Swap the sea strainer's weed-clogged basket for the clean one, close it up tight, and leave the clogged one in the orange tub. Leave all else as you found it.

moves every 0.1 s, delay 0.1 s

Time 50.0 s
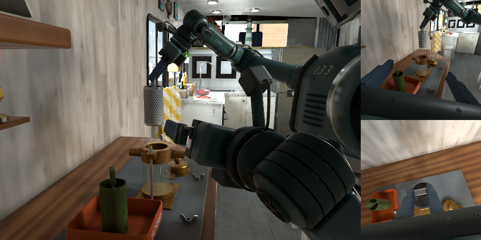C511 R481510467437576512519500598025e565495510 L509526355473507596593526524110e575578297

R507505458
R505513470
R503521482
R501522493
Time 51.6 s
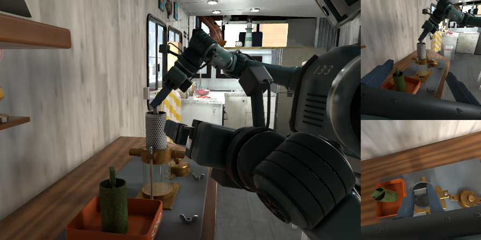C511 R483529447437577511518500598025e556500504 L510526355473507596593526524110e575578297

R500537500e500515503
R500537500
R501534500
R501530500
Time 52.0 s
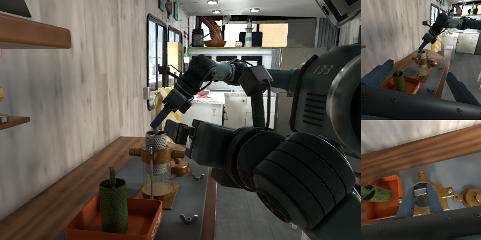C511 R483545448437577511518500598025e556507506 L510526355473507596593526524110e575577297

R500524500
R500517500
R500511500
R500509500
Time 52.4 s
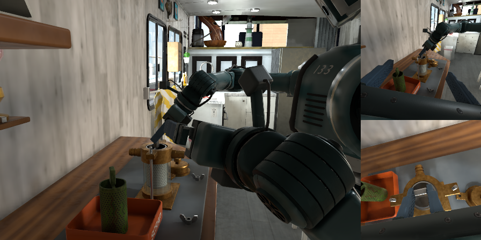C511 R483554448437577511518500598025e556512506 L509526355473507596593526524110e575577297

R500508500
hold
hold
hold
R500500500500500500519
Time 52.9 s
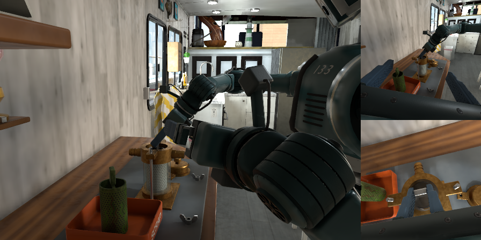C511 R483556448437576511518500598025e556514506 L510526355473507596593526524110e575577297

hold
hold
hold
R504493499
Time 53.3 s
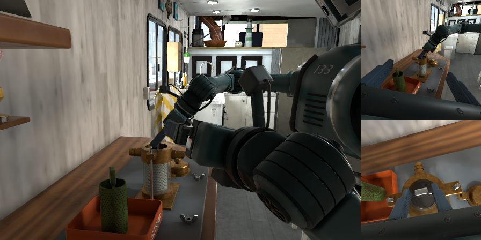C511 R483556448437576511518500598044e556514506 L510526355473507596593526524110e575577297

R511481499
R517473506
R522474520500501500500e520483517
R522481534500502499500
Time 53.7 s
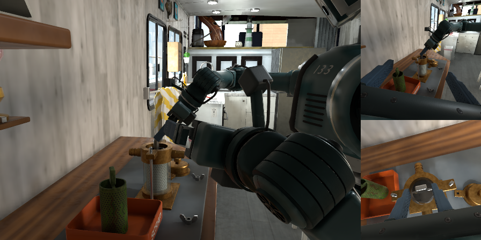C511 R487550448436576511518500598044e558511508 L509526355473507596593526524110e575577297

R520491545500503499500
R518498550500503499500
R517500552500503498500
R517503551500503498500
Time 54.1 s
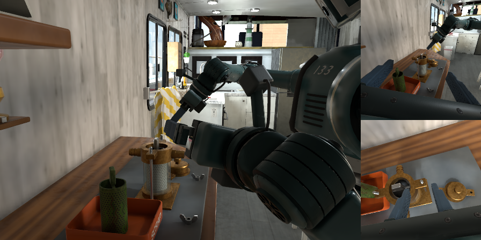C511 R497545465437577514521500598044e574509519 L510526355473507596593526524110e575578297

R517510550500503499500
R515520545500503499500
R512532536500502499500
R509542526e525510505
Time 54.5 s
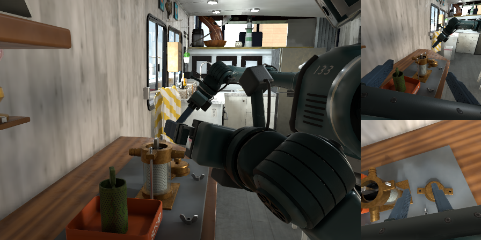C511 R504549486439578516526500597044e594512526 L510526355473507596593526524110e575578297

R505547515500501500500e513509502
R502545506
R501540501
R501532500
